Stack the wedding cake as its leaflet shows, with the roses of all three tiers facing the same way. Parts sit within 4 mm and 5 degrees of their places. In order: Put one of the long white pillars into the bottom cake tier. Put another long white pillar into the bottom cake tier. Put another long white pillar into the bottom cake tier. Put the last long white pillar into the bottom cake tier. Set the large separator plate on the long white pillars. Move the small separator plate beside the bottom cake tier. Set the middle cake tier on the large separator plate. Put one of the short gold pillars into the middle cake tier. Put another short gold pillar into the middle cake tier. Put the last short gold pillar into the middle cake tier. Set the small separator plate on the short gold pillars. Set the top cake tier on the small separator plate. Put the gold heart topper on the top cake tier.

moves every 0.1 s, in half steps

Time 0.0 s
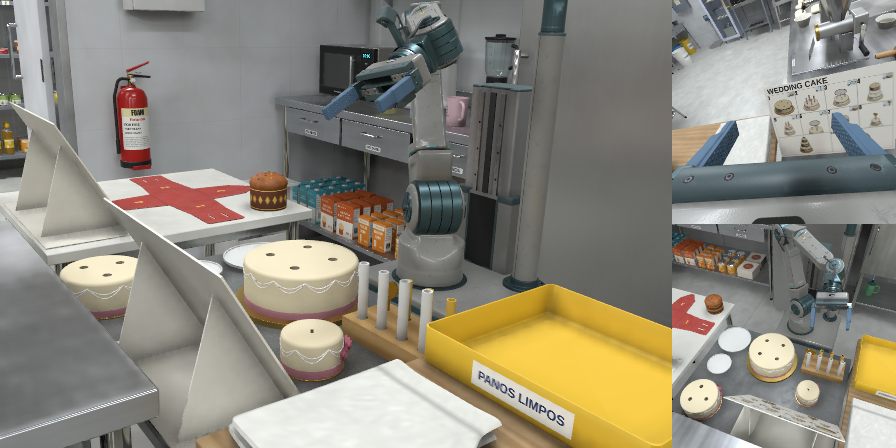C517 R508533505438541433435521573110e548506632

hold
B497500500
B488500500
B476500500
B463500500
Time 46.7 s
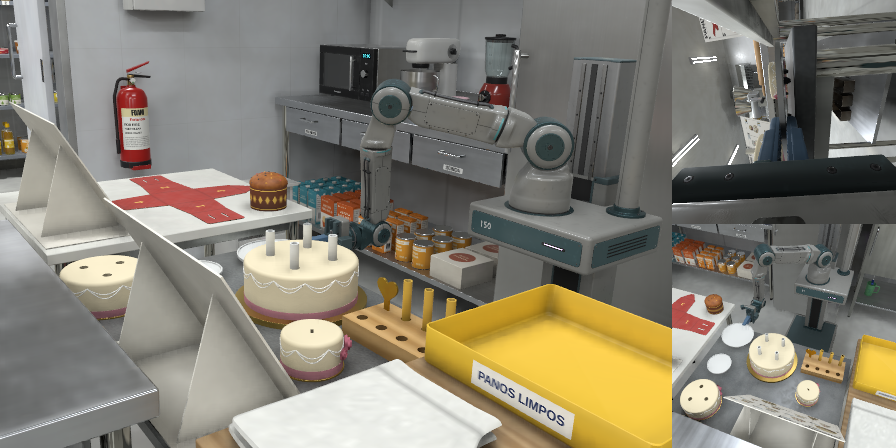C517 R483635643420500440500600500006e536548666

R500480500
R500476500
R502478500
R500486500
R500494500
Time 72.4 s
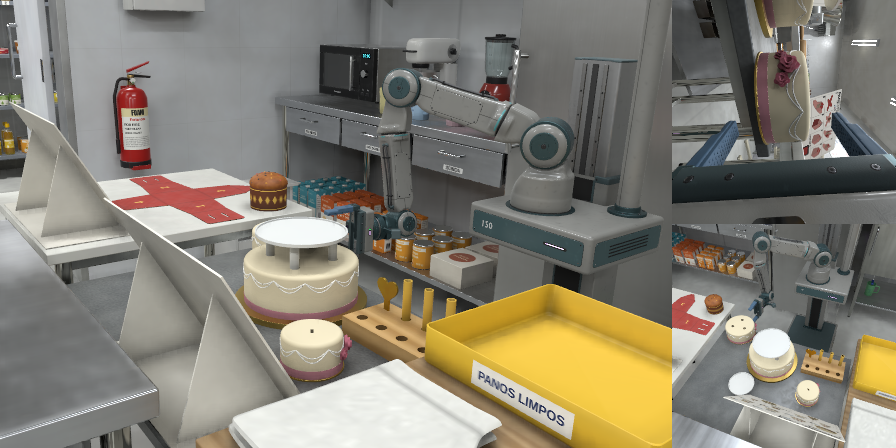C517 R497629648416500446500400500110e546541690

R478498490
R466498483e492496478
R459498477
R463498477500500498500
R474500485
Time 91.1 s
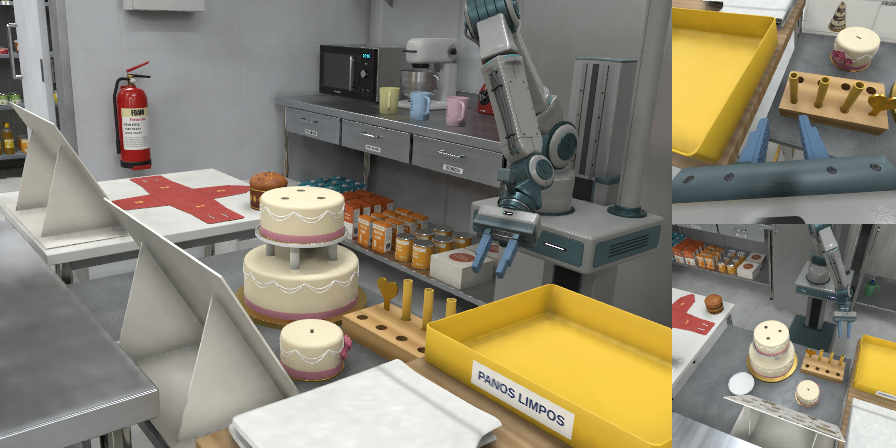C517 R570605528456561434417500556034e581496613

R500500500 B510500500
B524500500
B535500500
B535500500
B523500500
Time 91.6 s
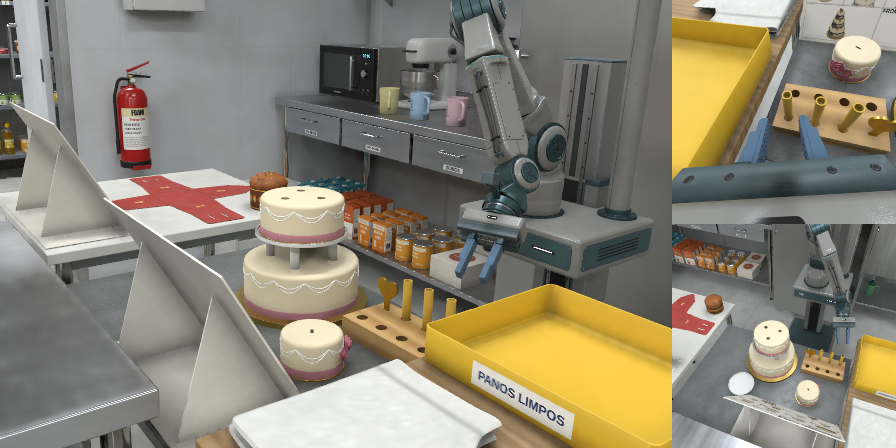C517 R560606521456561434417500556034e571496606

hold
R504498502500500500500
R502498502
hold
hold
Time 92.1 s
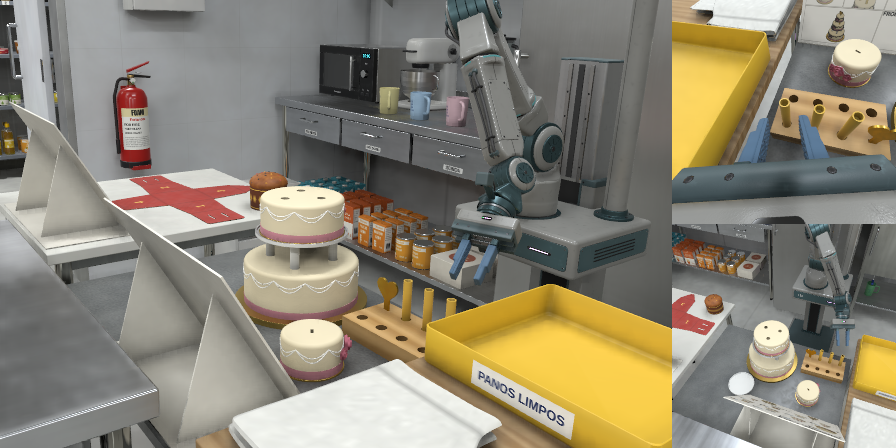C517 R559605520456561434417500556034e570496605

hold
hold
hold
R496504494
R490512486
R479524474
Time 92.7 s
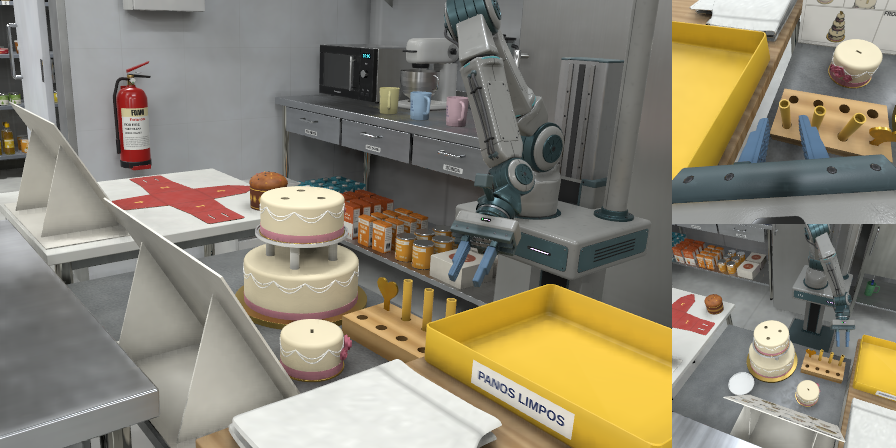C517 R558606519456561434417500556034e568497604

R471530465
R471534461
R475532465
R483524474
R488516482
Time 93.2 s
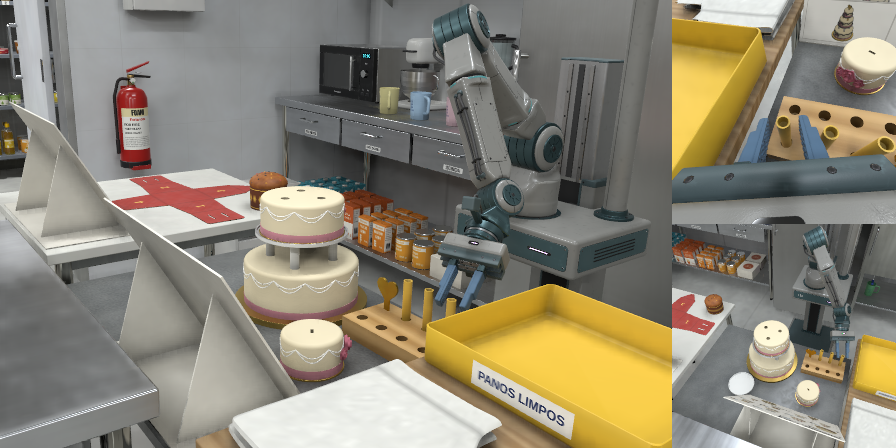C517 R551614510456561434417501556034e562507597

hold
R498502498
hold
R500500500500500500466
hold
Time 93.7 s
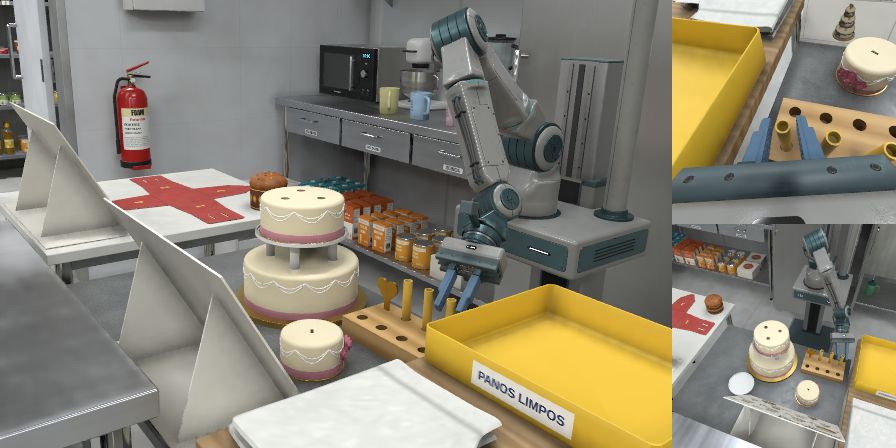C517 R551615509456561434417501556015e562508596

hold
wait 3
R500488500
R500474500
R500458500
R500446500
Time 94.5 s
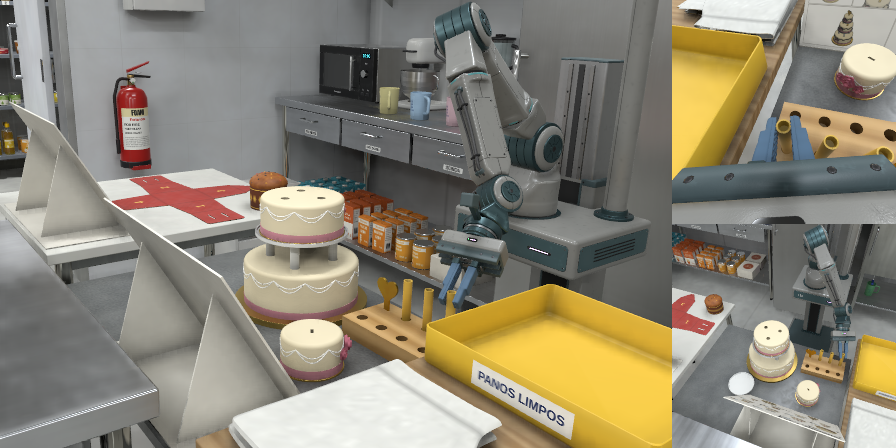C517 R551611509456561434417501556014e564504598

R498440502500508500500
R496434504500516500500
R484422512500526500500
R471410525500532500500
R455414541500534500500
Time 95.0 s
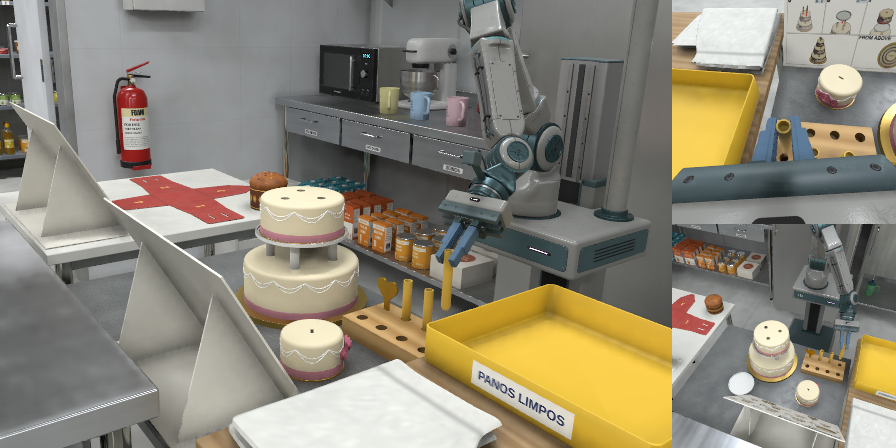C517 R547592511446561442427501569014e578491605

R439424551500534502500
R429434558500534502500
R427440564500534500500
R427442566500532500500
R425442564500532500500
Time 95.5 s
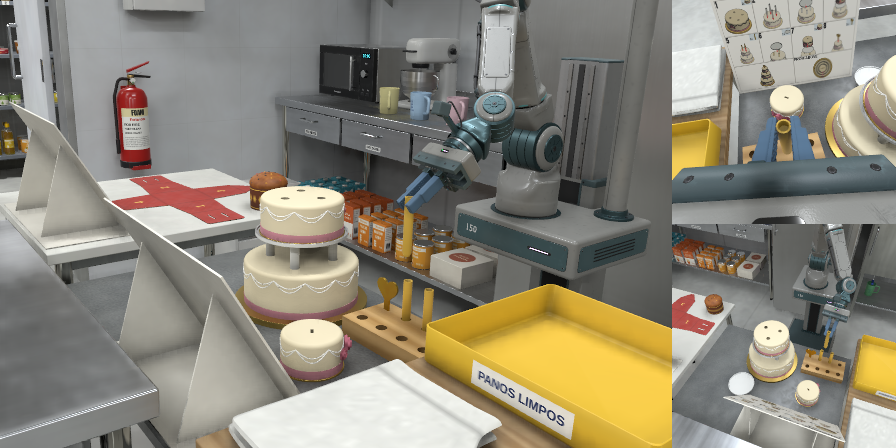C517 R530574527431561461451500587014e587483615

R427440564500532500500
R427442566500532500500
R427444566500534502500
R425448564500534502500
R419456564502534500500
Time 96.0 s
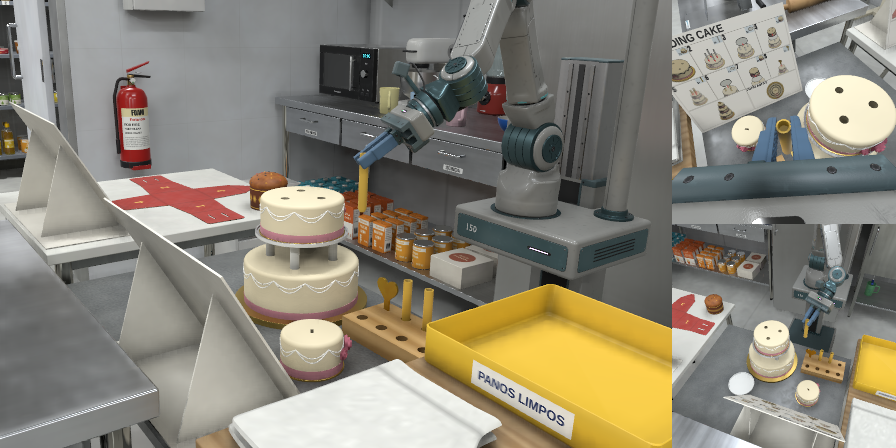C517 R510560543422560483479500598014e590480621

R413466562500532500500
R407482558500532500500
R405492554500532500500
R413498550500530502500
R425502542500526502500
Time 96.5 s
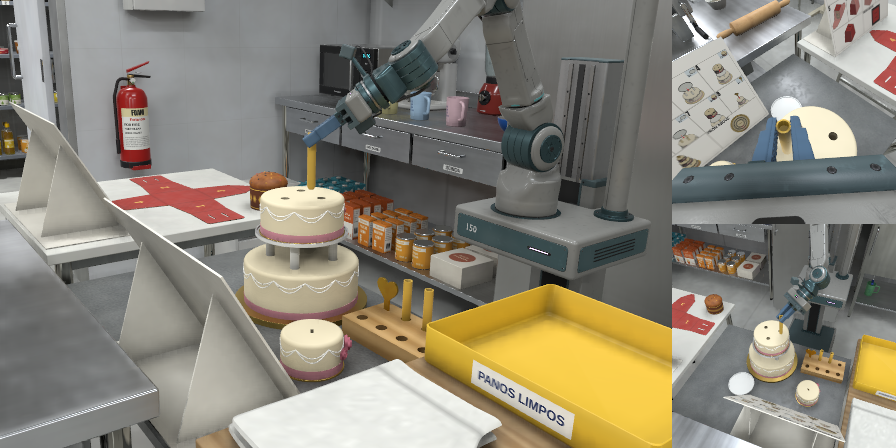C517 R487555558421561506508500600014e581484620

R451508527500518502500
R472514515
R490510506500502500500
hold
hold
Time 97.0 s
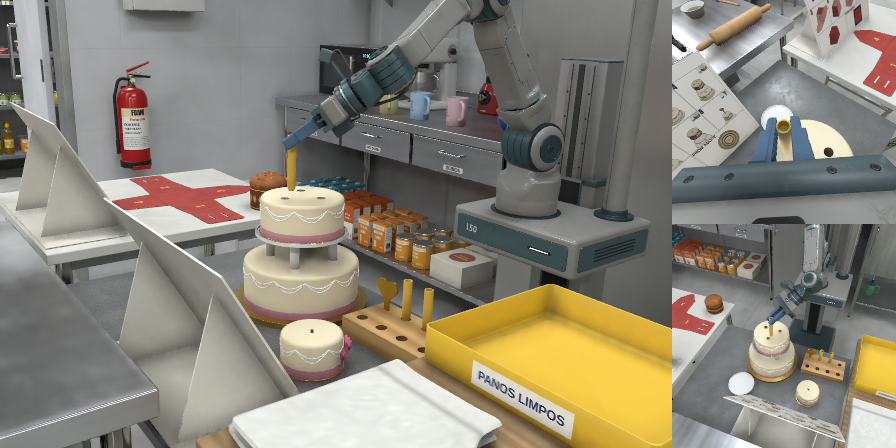C517 R479557562422561513516500599014e576487618

R494508504
R490516508
R486528510
R488538506
R494550504
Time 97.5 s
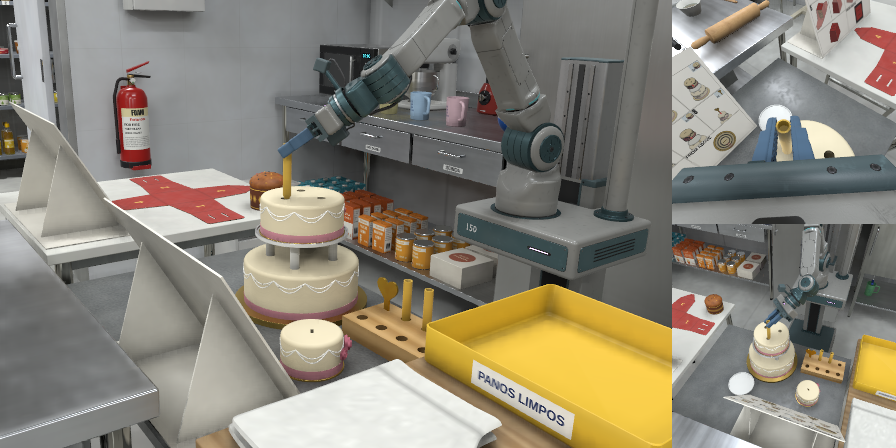C517 R477562564422561513516500599014e573488617

R498560502
R500562500
R500558500e476520489
R500544500
R500530500
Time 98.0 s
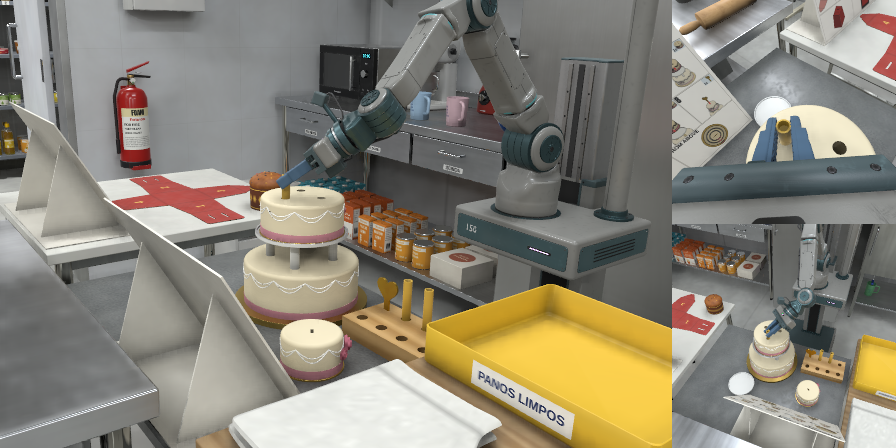C517 R476577564421561513516500599014e568493614

R502514500
R502504500502500500520
hold
hold
hold
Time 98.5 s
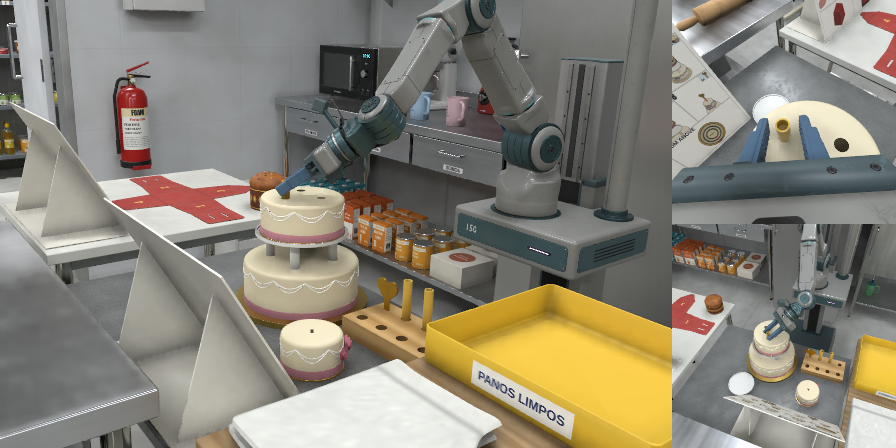C517 R477579564422561513516499599034e568493613

hold
hold
hold
R504488500
R508474498498500500500
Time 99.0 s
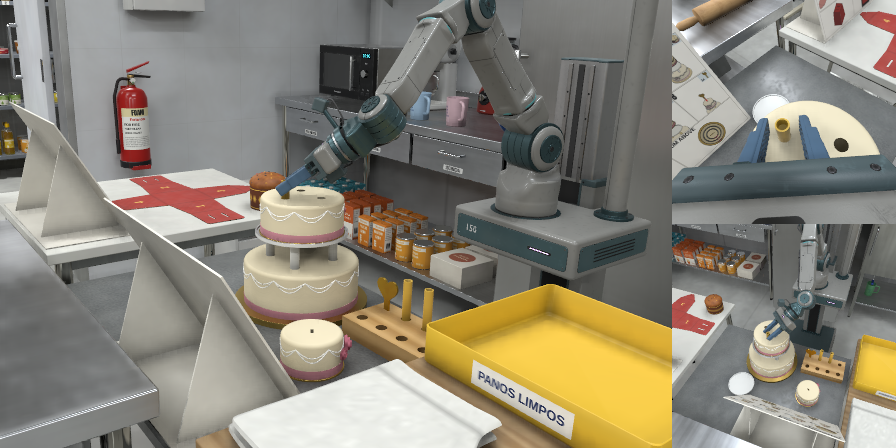C517 R477578564422561513516499599034e568493613

R518450496
R530438491498498500500
R548450483500492500500
R563476471500484500500
R579500460500478500500
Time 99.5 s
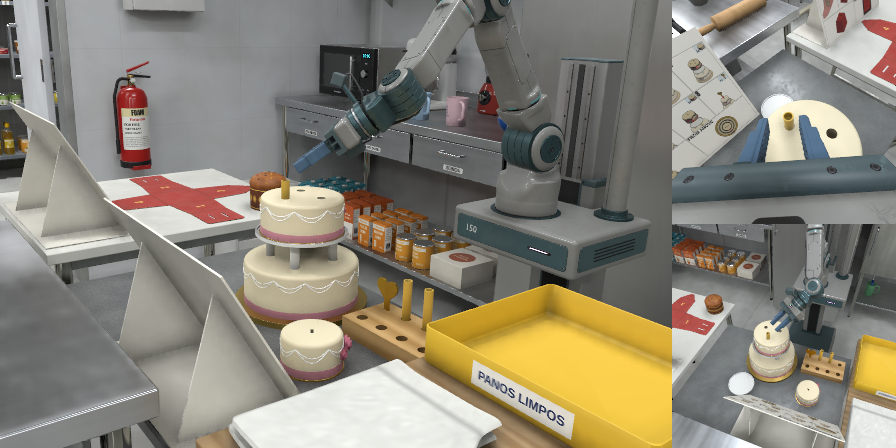C517 R487567560421561508510500599034e577486617

R589516454500476500500
R593528452500474500500
R591538452500474500500
R589546454500474498500
R589550456500474498500
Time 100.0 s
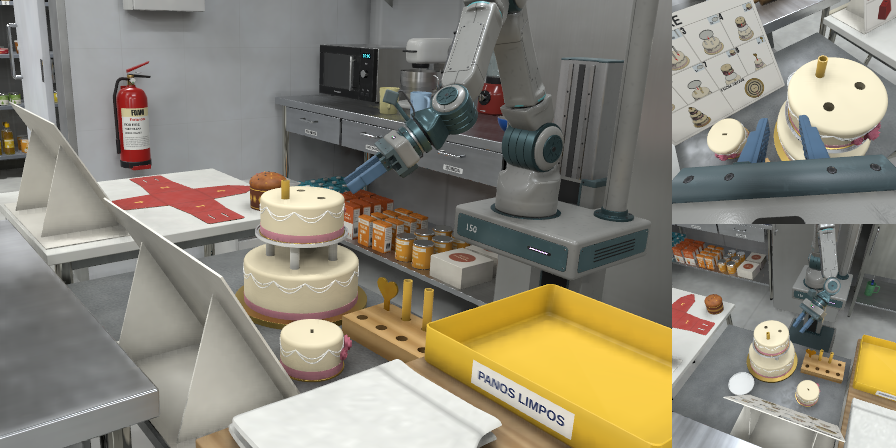C517 R511575548421560489487501599034e585483616

R587554456500472500500
R585560456500472500500
R583562458502474500500
R581562458502474500500e483520466
R581562458500474500500
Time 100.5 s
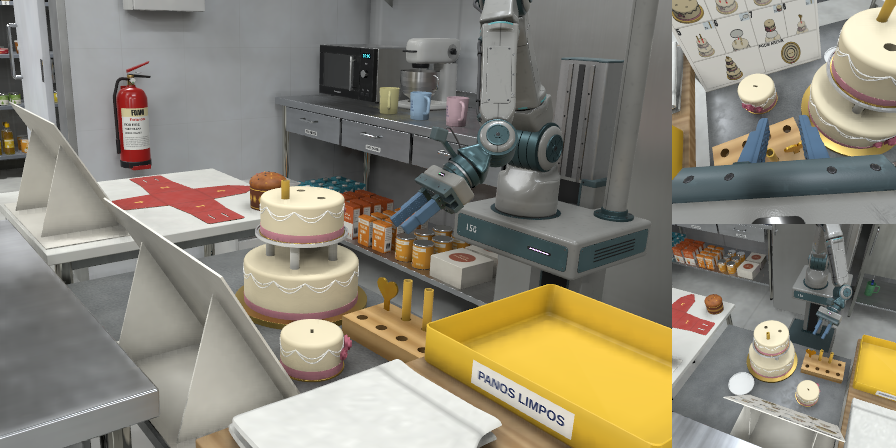C517 R533590537426560471463500593034e585486609

R581562460500474498500
R577558462500476498500
R569550466500480500500
R550538477500484500500
R530524485500490500500
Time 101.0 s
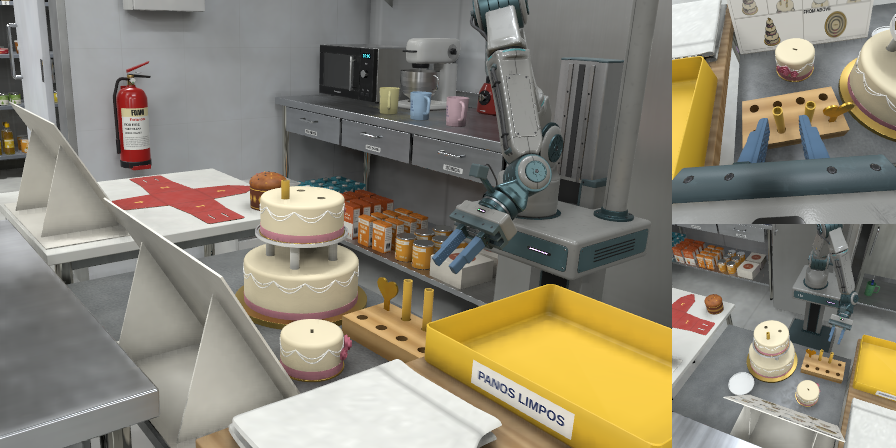C517 R552603528433561457446500584034e581493598

R514510494
R506502498500498500500
hold
hold
R498500500
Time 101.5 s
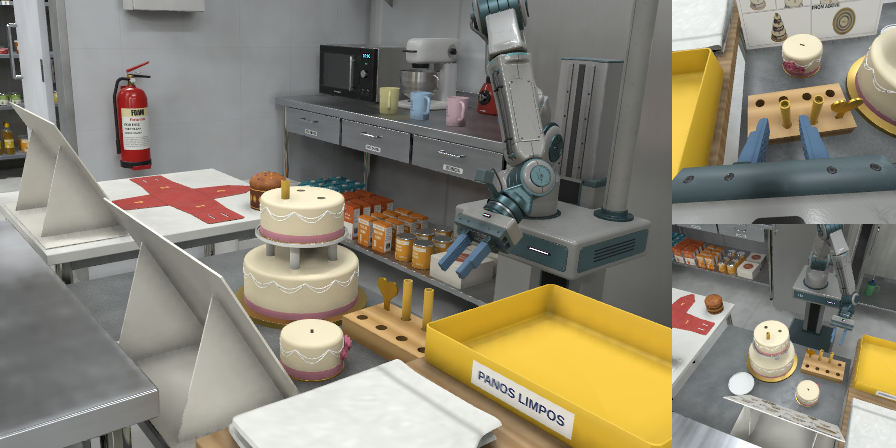C517 R554605527434560455444500583034e581494597

hold
hold
R498500500
hold
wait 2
R494506496
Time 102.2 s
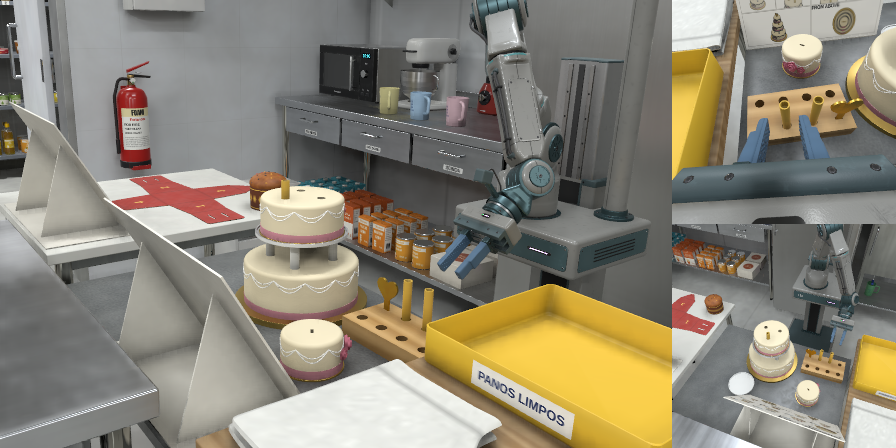C517 R553605527434560455444500583034e581494597

R486514492
R474526485
R464534479
R459536477
R464532479
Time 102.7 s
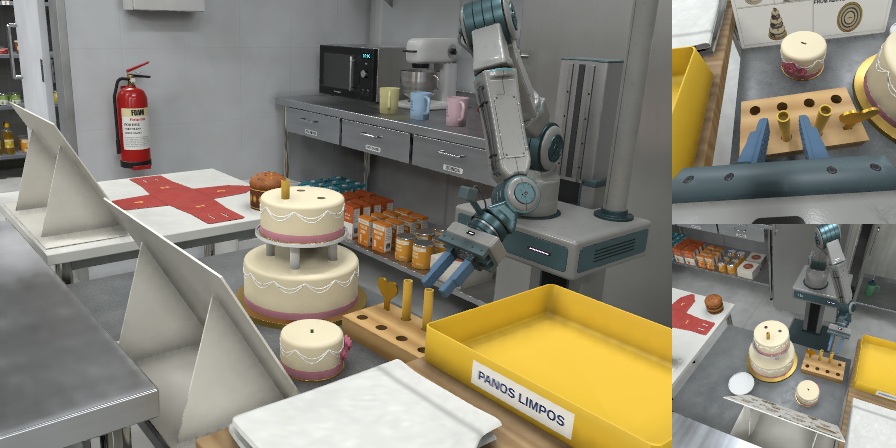C517 R545612522434561455444500583034e575500593

R474524483
R482518488
hold
R498502498
hold
R500500500500500500466
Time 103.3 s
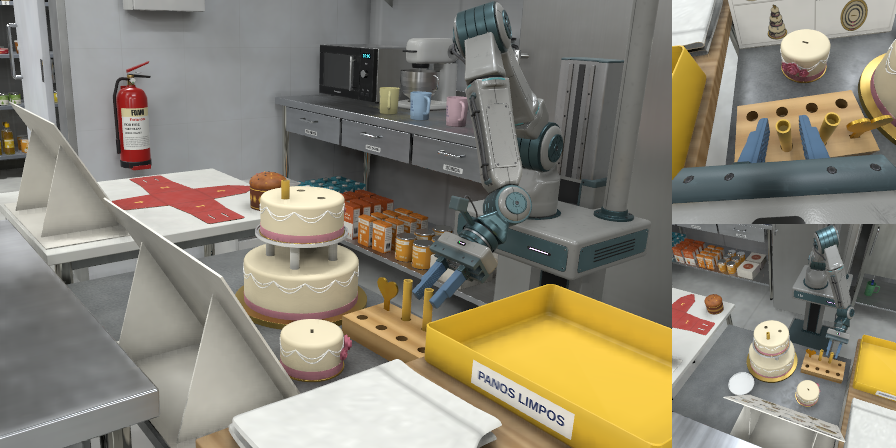C517 R542615520434561455444500583034e572504590

hold
hold
hold
hold
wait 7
R502498500
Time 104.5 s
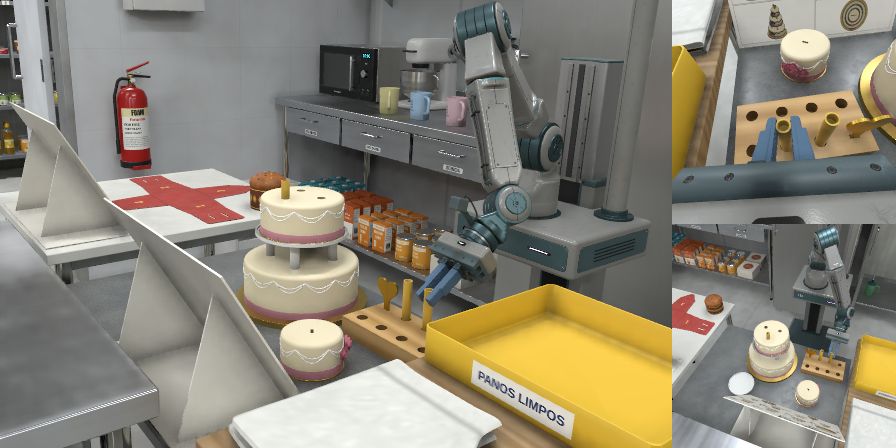C517 R542615520434561455444500583015e572504590

hold
hold
hold
R500488500
R500474500
R500456502
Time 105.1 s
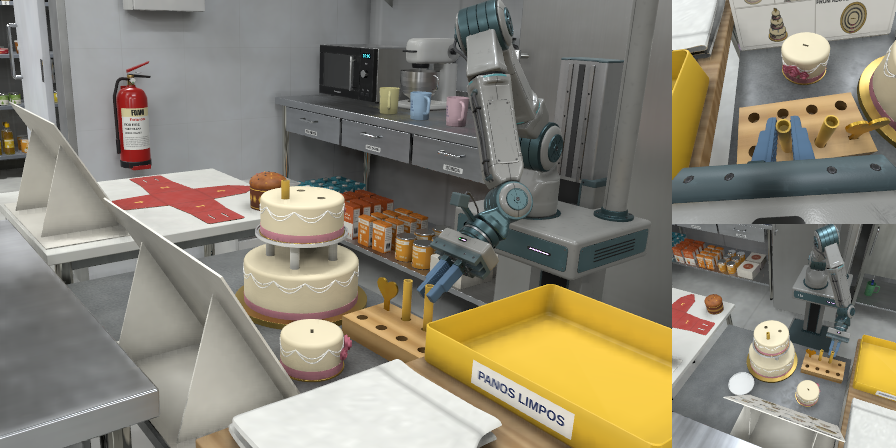C517 R542613520434561455444500583015e573502592

R498444502500502500500
R498434502500506500500
R496424504500512500500
R484414512500518498500
R473406525500522500500
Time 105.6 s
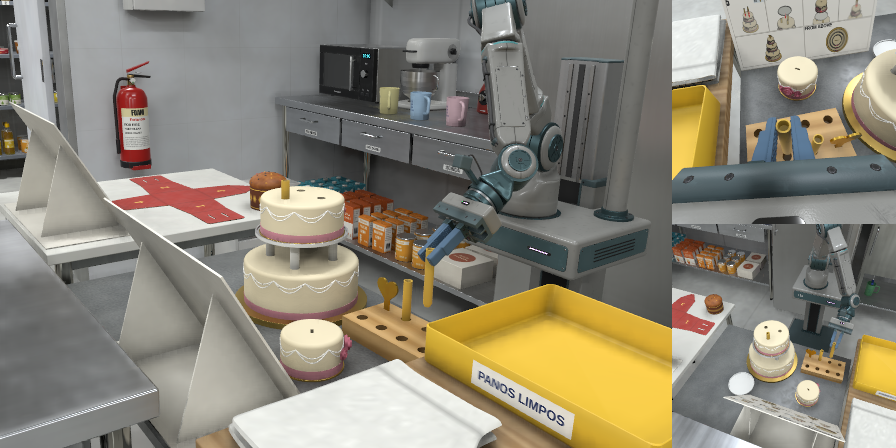C517 R541595521431561461451500587015e582491600

R457408537500522500500
R445416545500522500500
R437424551500522500500
R435426551500522500500
R437426551500522500500
